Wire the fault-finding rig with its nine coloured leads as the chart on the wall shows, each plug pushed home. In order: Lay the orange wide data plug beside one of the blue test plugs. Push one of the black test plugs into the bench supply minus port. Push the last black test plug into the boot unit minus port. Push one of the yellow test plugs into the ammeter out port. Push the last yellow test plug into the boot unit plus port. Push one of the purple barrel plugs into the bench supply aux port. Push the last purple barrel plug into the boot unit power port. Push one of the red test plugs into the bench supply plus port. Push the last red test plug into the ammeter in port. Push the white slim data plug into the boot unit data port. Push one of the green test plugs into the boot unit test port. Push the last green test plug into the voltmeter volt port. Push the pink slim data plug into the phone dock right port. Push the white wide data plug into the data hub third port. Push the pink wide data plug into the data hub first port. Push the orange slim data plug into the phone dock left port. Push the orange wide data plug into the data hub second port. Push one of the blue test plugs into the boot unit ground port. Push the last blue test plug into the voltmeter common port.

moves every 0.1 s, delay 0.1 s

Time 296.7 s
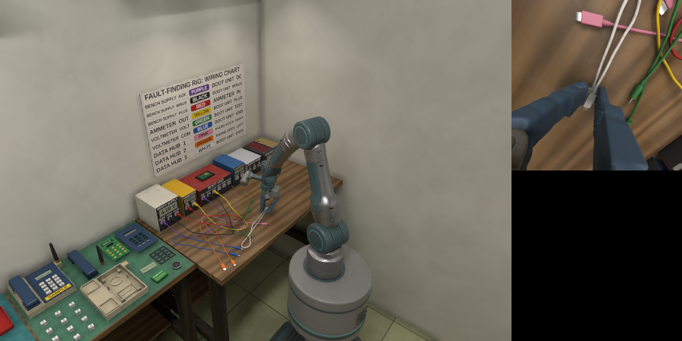C531 R506775607487599506406486532016e550643549

hold
hold
hold
hold
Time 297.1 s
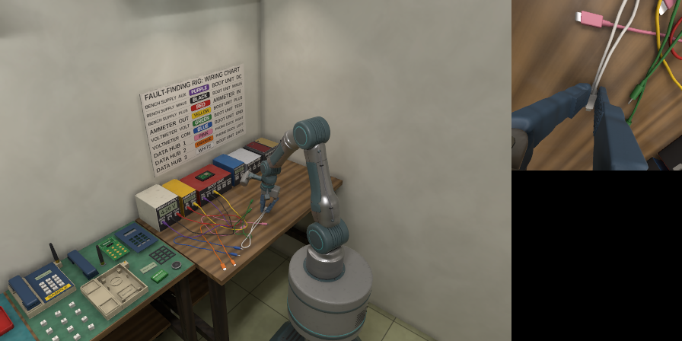C531 R506775607487599506406486532011e550643549

hold
R500482500500499500494
R496466503500496500494
R484460516500485500494
R470467531499472500500
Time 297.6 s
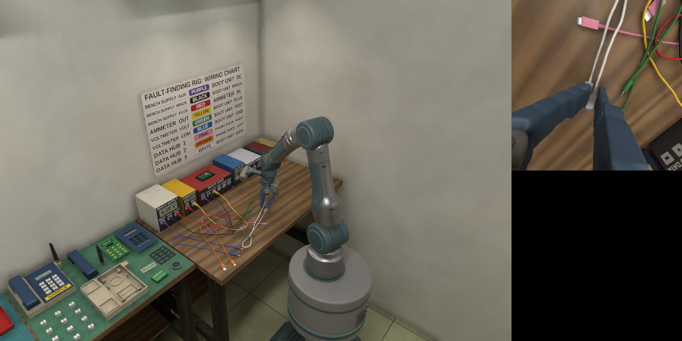C531 R505766609486599505405486527011e552641545

R462478541499462500500
R460488543499457501500
R459495543500456502500
R459500543500457502500
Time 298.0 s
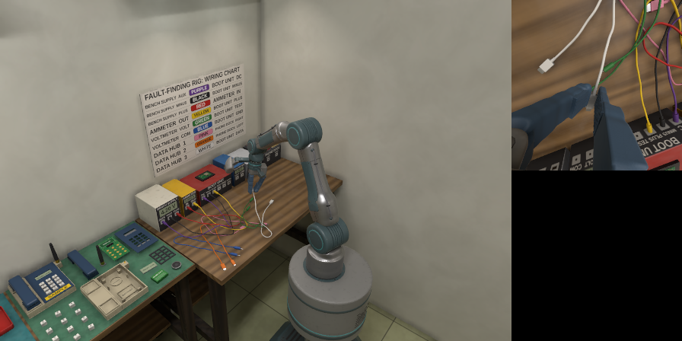C531 R489758626487599496405486472010e544647557

R459507542500460501500
R460514540500467501500
R467517531500480501500
R477516521501492501500
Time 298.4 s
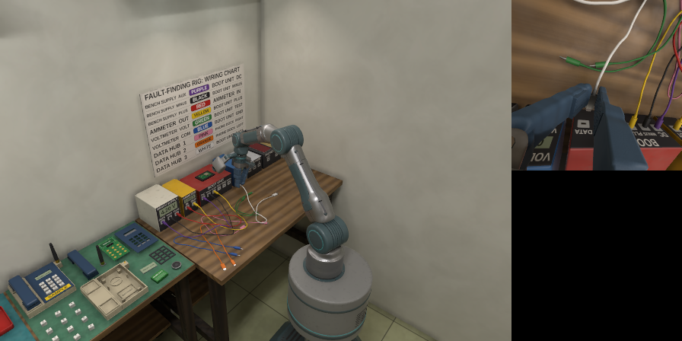C531 R472761644490599488433485427010e530662576

R488509510
hold
hold
hold
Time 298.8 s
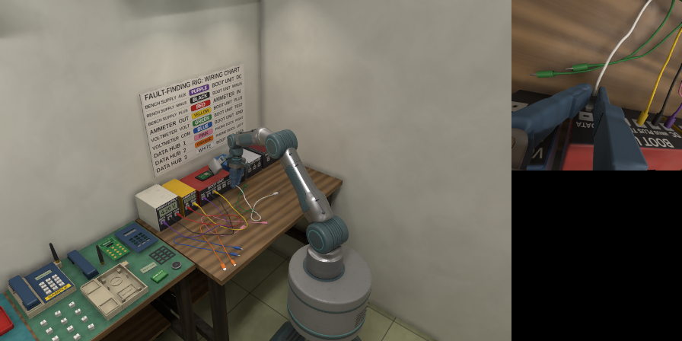C531 R467765648490599489436485425010e525670582

hold
hold
R499498501
R497498502
R496499502
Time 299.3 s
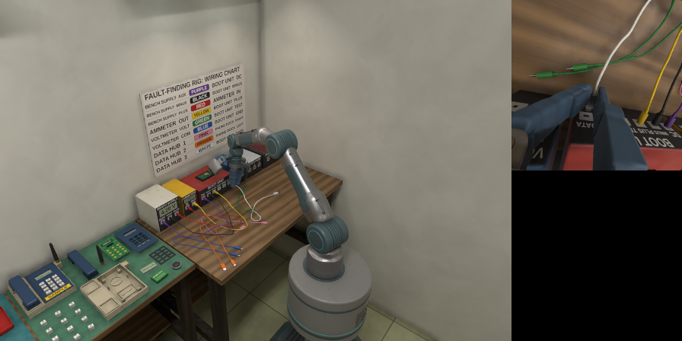C531 R467765648490599489436485425010e525670582

R496499502
R496499502
R496498502
R496498502
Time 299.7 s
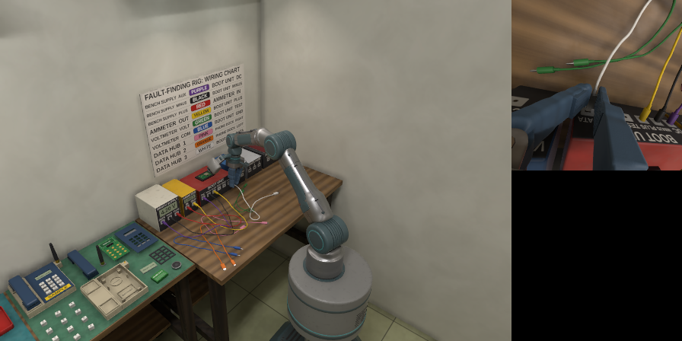C531 R465765650490599489435485425010e524672583

R496499502
R495499503
R494499504
R494499504
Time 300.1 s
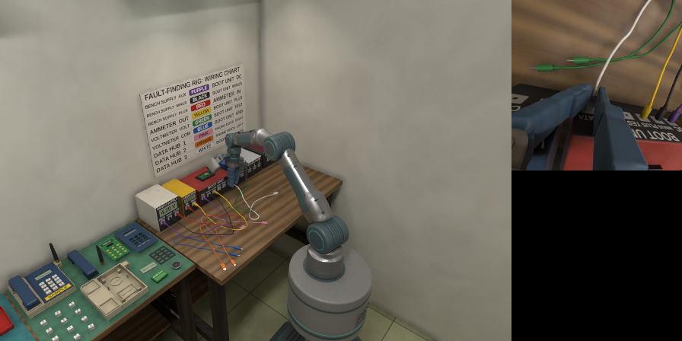C531 R464765650490599488435485425010e523674584

hold
R496499502
hold
hold
R498499500
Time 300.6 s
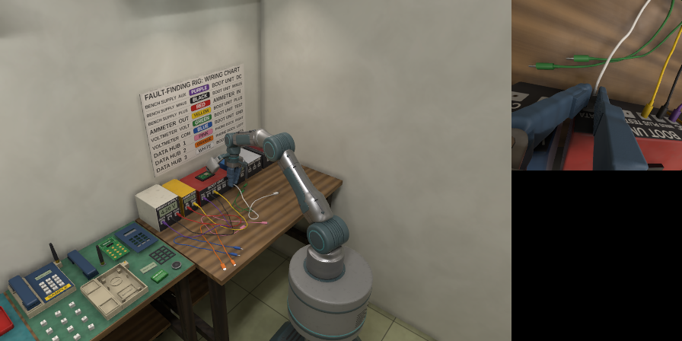C531 R464765651491599488435485425010e522675585

R502499497500500500500
R503499496500500500500
hold
R503498496
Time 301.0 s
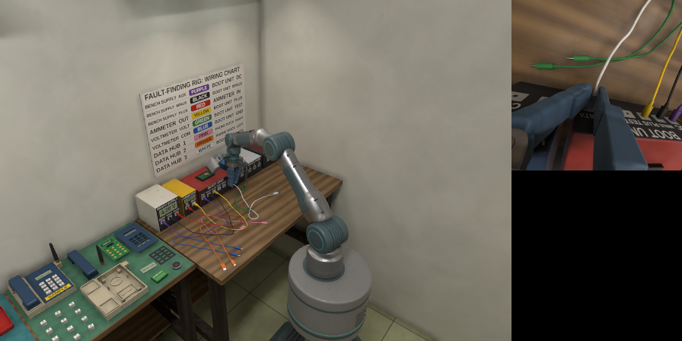C531 R464765651490599489435485425010e523673584

hold
hold
R502498497
R500498498
R500498499
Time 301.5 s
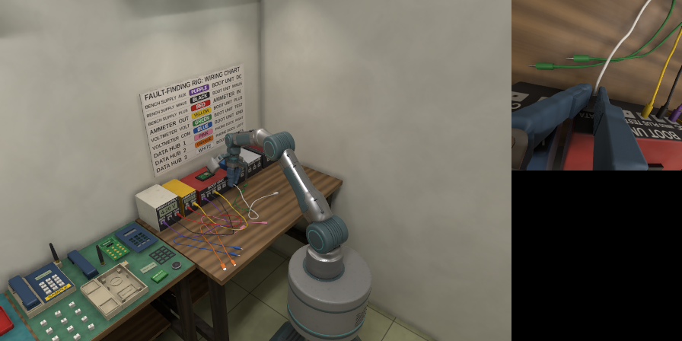C531 R464765651490599489435485425010e523673584

hold
hold
R502499498
R502499497
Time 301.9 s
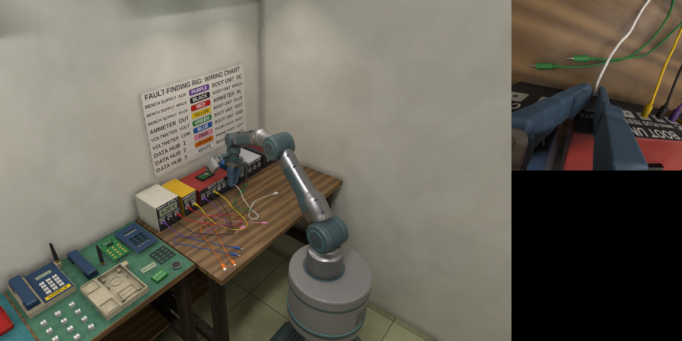C531 R464765651490599489435485425010e523674584

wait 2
R501498498500500500515
R500499498500500500509
hold
R499498497
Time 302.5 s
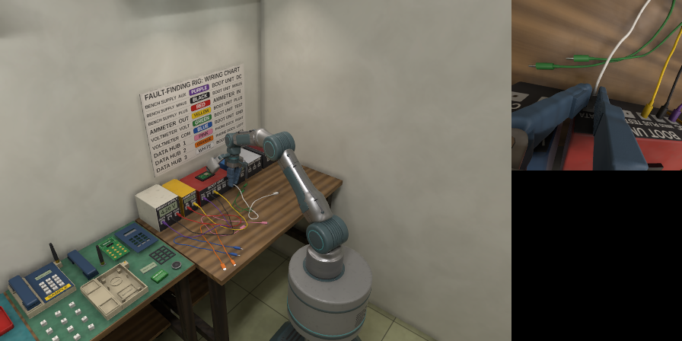C531 R464765651490599489435485425010e523673584

hold
hold
hold
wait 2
R501484497500501500507
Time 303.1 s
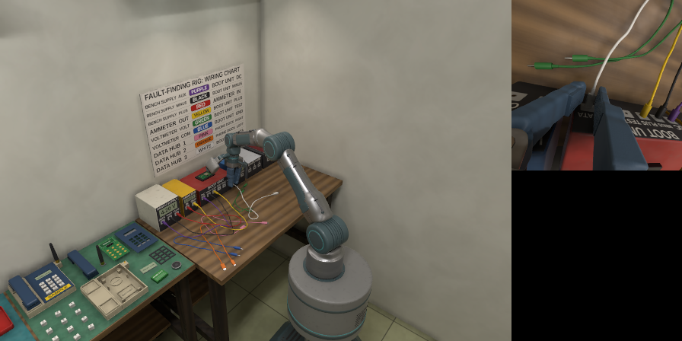C531 R463765650490599489435485425019e523673584

R503469496500505501500
R506461496498518503500
R509466498496532505500
R515481501496540506500
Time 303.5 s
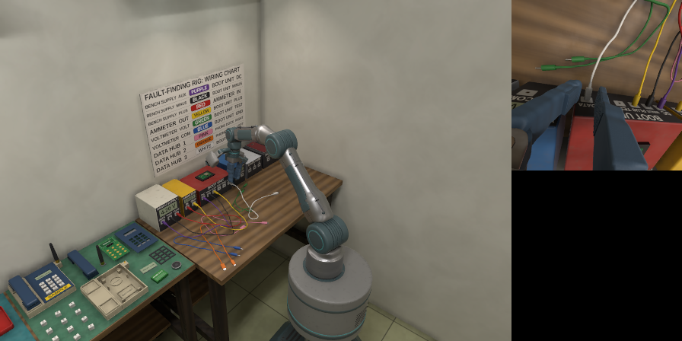C531 R465753649485598489423482439026e528666580

R521498504497542507500
R523509506498542508500
R521515505499541508500
R515521502501541508500
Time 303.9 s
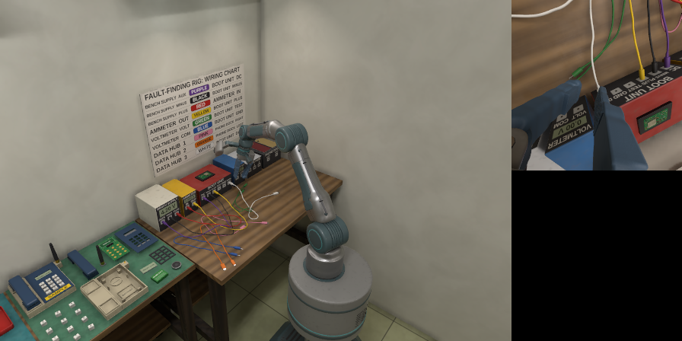C531 R472752651472596497405471488026e536660576

R509527499502538507500
R503527495502526504500
R500524494502512502500
R499515496501504501500
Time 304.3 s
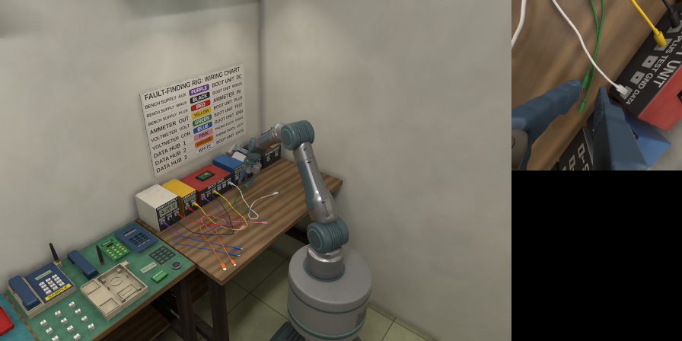C531 R476765651464592515416461537026e539656571

hold
R500499498
hold
hold
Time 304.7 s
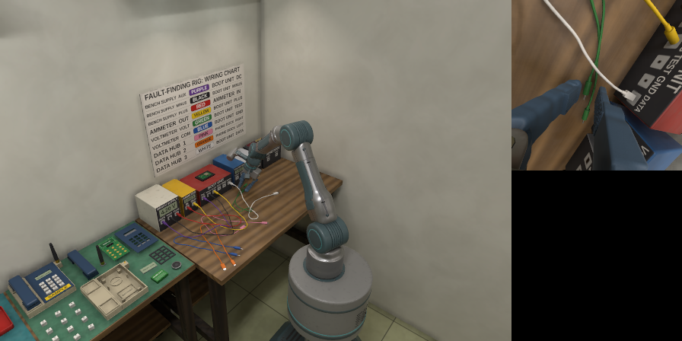C531 R476767651464592516417460539026e539656572

hold
R499504497500499499486
R499510494
R499513494
R499511496
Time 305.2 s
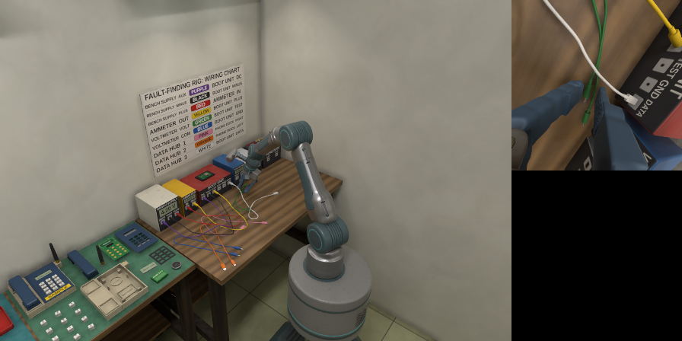C531 R476770650465592516416461538014e538656572

R500508498
R500505498
R503501498
R505499497
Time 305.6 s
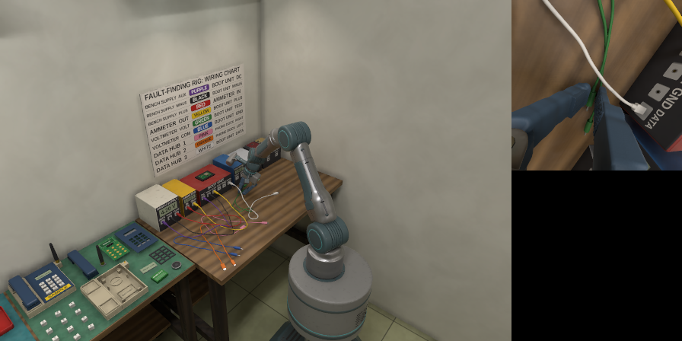C531 R476774649465592516416461538012e537658573

R506499496
R506500496
hold
R502501499
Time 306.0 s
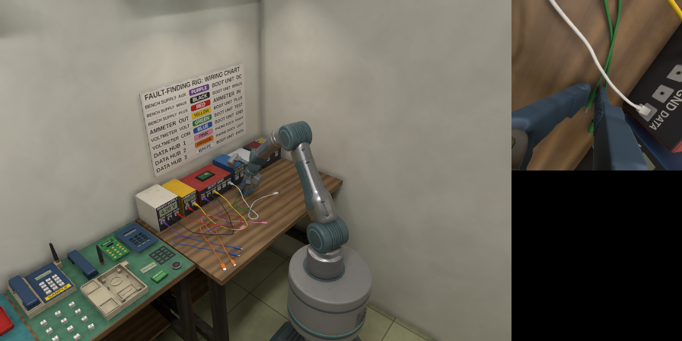C531 R478774648465592516416461538012e538657573

R500504499
R500507499
R500506499500500500496
R499506499
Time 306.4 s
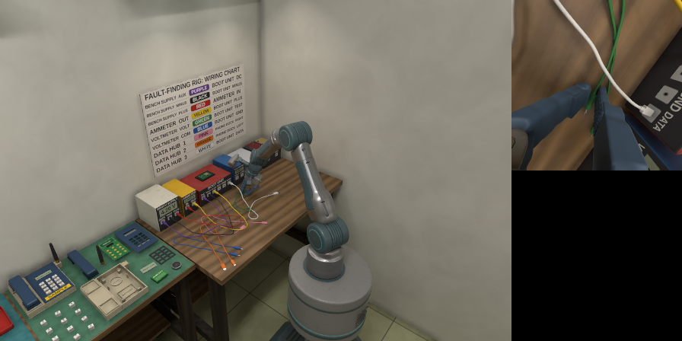C531 R479775648465592516416461538011e538657573

R499506499500500501496
hold
hold
hold
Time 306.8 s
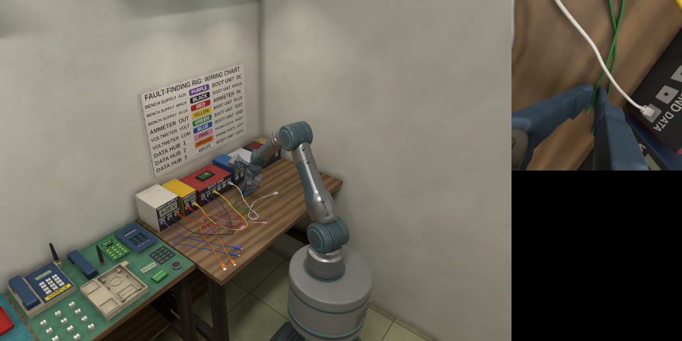C531 R479775648464592517416460538008e538657573

R501497500499499499500
R504488500499498499500
R509475500499494498500
R512465497499489496500
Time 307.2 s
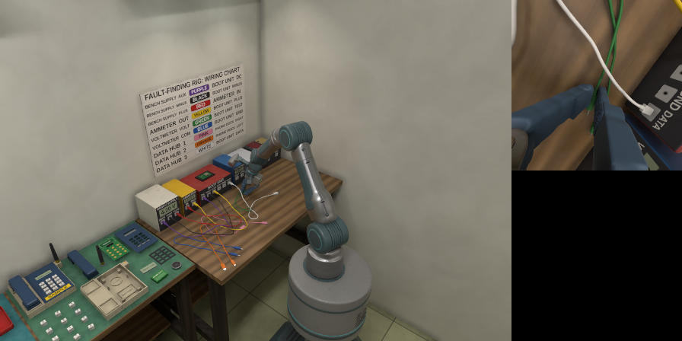C531 R479774648465592515415462537008e539657573

R513460494499482494500
R513460489498474493500
R508462482499466493500
R501466475500461495500
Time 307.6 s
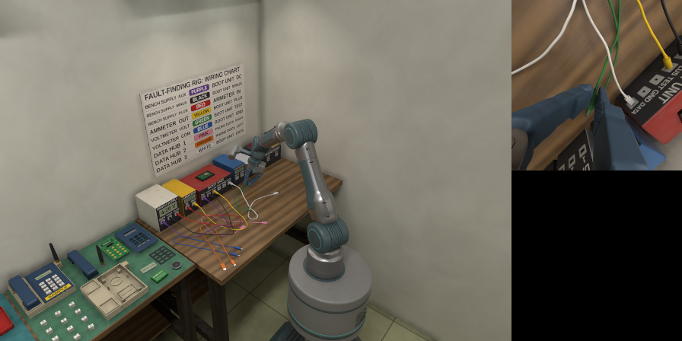C531 R485757645471596503405470508008e543652568

R492474468499458498500
R484484465498458501500
R476497465498462503500
R471507468497467504500
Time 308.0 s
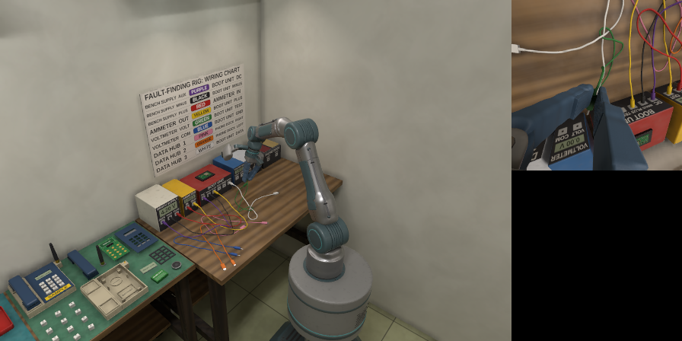C531 R481748633476596487416473453008e541652565

R468517478496475504500
R466523491496483503500
R467525504498491502500
R469524513499496501500
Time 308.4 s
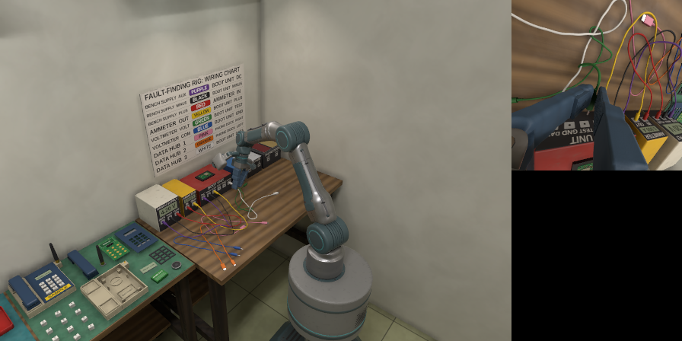C531 R469754626478594476436467431008e533657570

R474521516
R480517515
R489509508
hold
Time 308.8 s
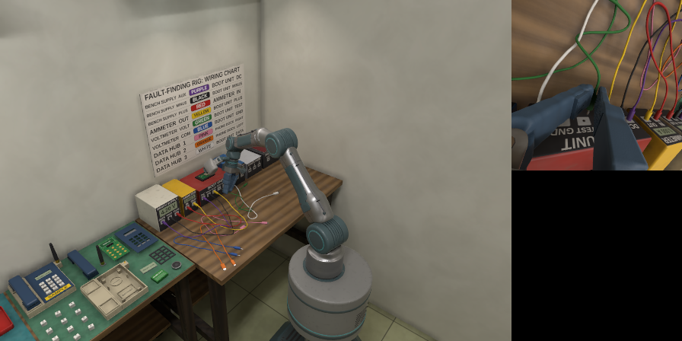C531 R457765632479594473439466429008e524669580

hold
hold
R500499500
hold
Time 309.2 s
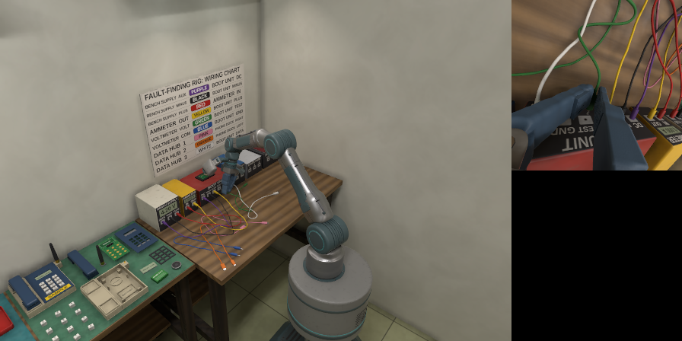C531 R456765632478594474439466429007e524669579

R499498500
R498498501
R497499502
R497499502
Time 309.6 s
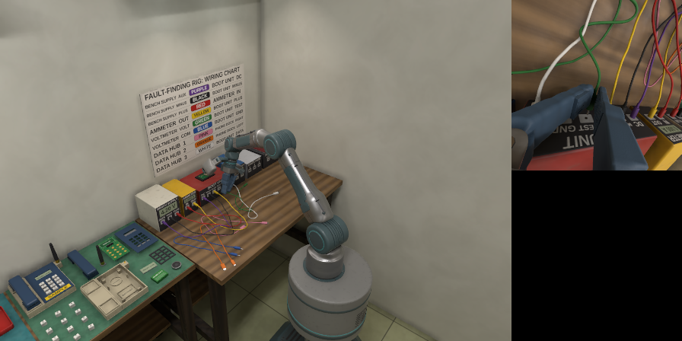C531 R456765633478594474439466429007e523669580

R496499502501500501500
R496499502
R496499502
R495499503500500500500
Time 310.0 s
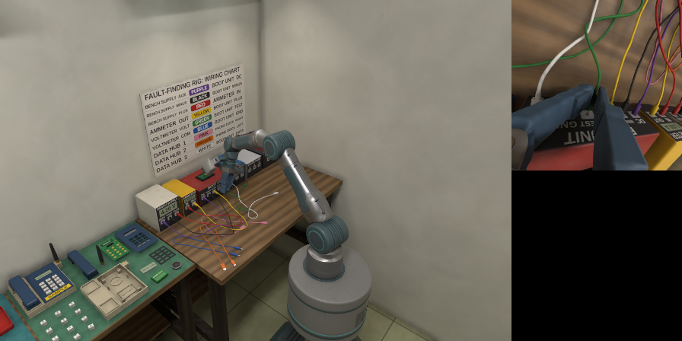C531 R454765635477594475439466428007e522671581

R495499503
R495499503
R495499503
R493499504
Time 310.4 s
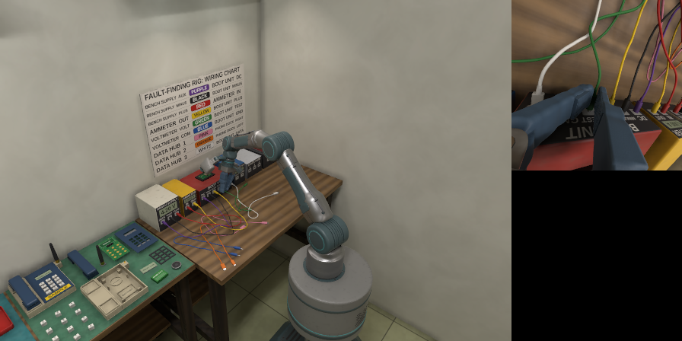C531 R453765636478594474439466428007e521672582

R493499505
hold
R497501502501500501496
R498501500
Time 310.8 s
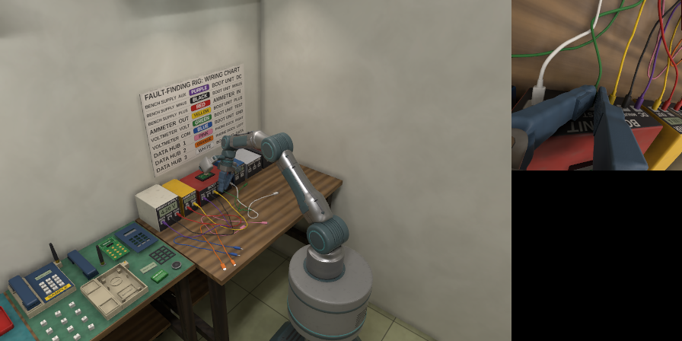C531 R451764637478594474439466428001e520674583

R500500499500500500508
hold
R501498499
hold
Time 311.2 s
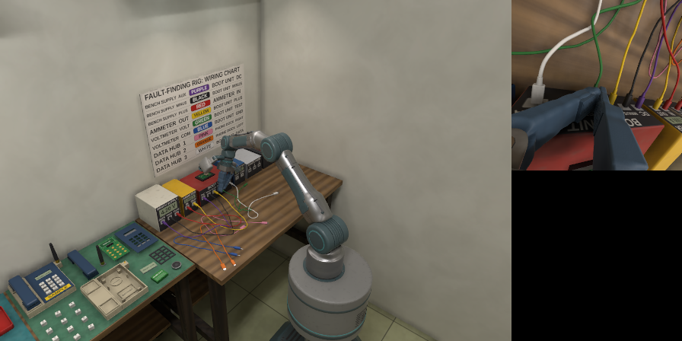C531 R451764637477594474439466428001e520674583

hold
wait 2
R500500497500500500513
R501499496
hold
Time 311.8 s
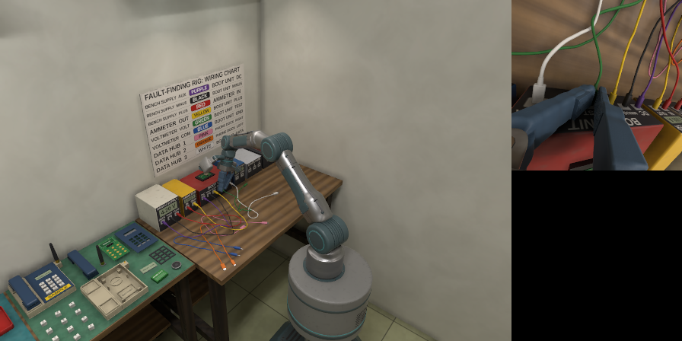C531 R451764637477594474439466428008e521674582

hold
hold
hold
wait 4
R502501497506500495500
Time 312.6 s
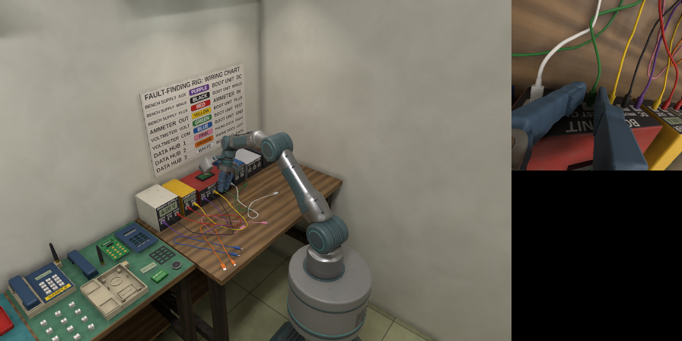C531 R451764637477594474439466428019e521673582

R503504496511500490500
R502504495513500489500
R502503497511500490496
R503501498507500494500
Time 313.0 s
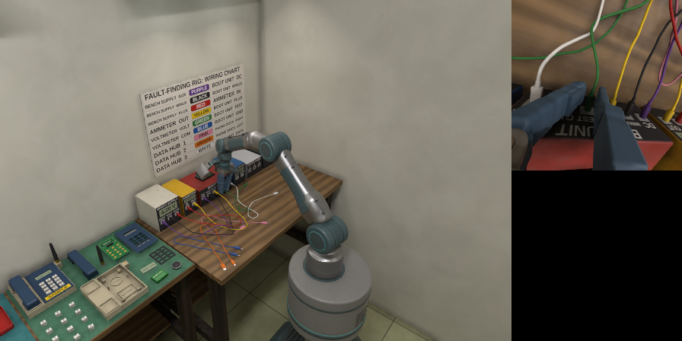C531 R452766636490599488436484425019e518671578

R502500500
hold
hold
hold
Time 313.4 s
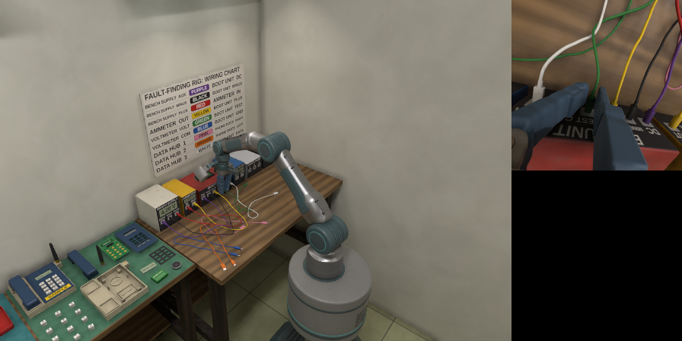C531 R452767636493599492435490424015e517670576

R501499499500500500485
hold
hold
R500498498
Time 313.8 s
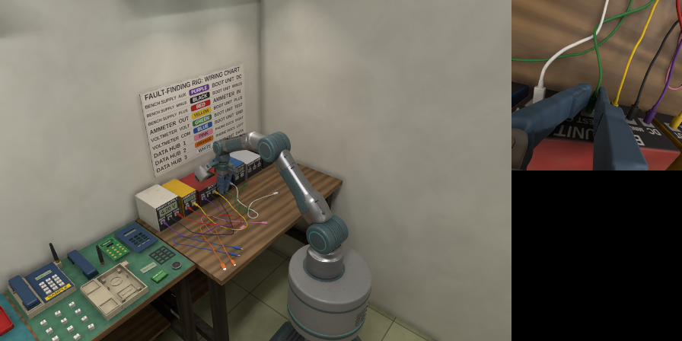C531 R453767636493599492435490425010e517670576

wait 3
R499498499
R498498499
hold
R497498501
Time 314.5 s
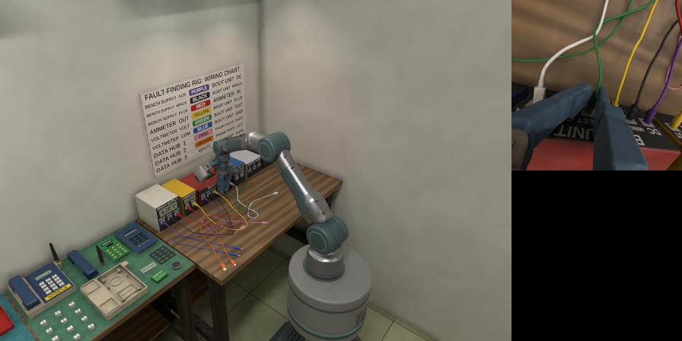C531 R453767636493599492435490425010e517670576

R495498502
R494498503
hold
hold
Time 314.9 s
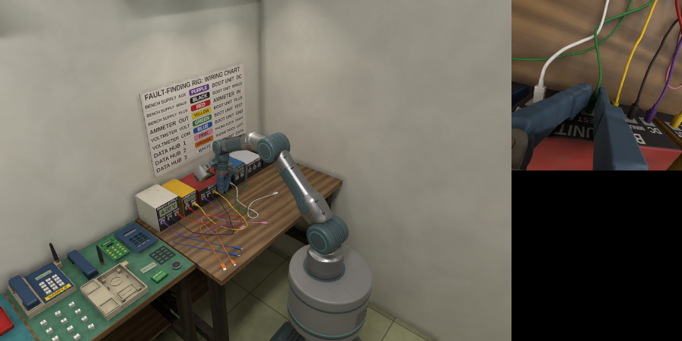C531 R452767636494599492435490425010e517671576

R498498500
R500499498500500500500
R501499497
hold
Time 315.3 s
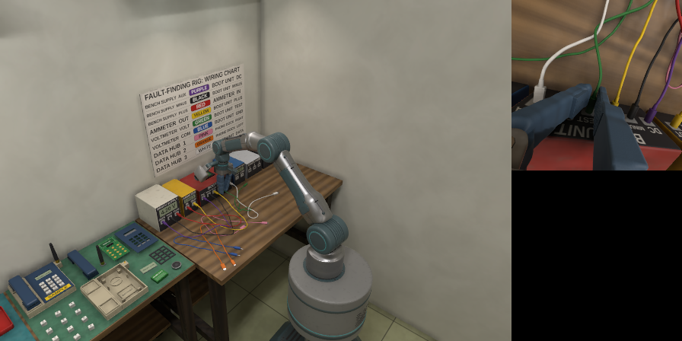C531 R452767636494599492435490425010e517671576

hold
R501498498500500500500
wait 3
R500498498500500500514
R500499498500500500508
R499499497
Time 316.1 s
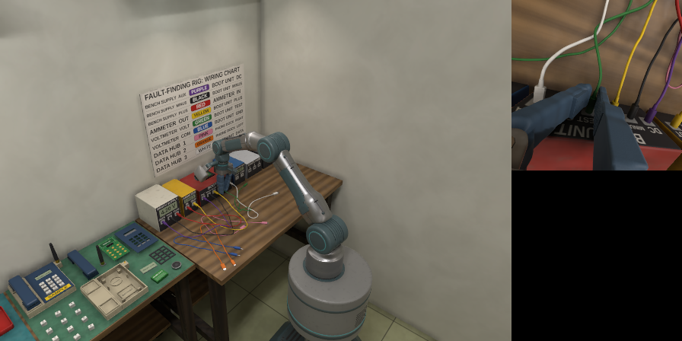C531 R452767636494599492435490425012e517670576

R499498497
R499498498
hold
hold
hold
